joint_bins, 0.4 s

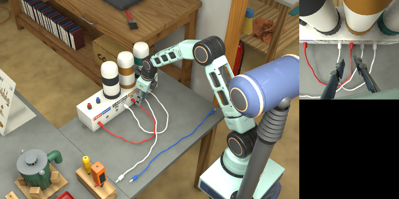R joints 13 40 12 94 -7 34 -15, 622 -21 107, 21 6 -98, 27 -96 0, 36. Torso joints 366. Base. Camera -287 819 1422, 49 -48 -73, -71 -71 0

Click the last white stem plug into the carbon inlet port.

122 112 149 160 120 118 100 67 128 128 128 128
